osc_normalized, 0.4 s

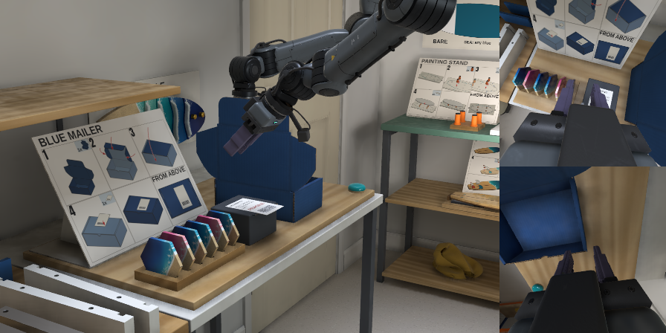R 420 -106 164, 2 6 -100, 95 -30 0, 41. L 339 261 247, 68 -5 -73, -19 -98 -11, 35. Base. Camera -61 1681 589, 24 -94 -25, -97 -25 -1

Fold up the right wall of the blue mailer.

[0.019, 0.008, -0.218, -0.031, 0.007, 0.000, 0.41, 0.000, 0.000, 0.000, 0.000, 0.000, 0.000, 0.26, 0.000, 0.000, 0.000]
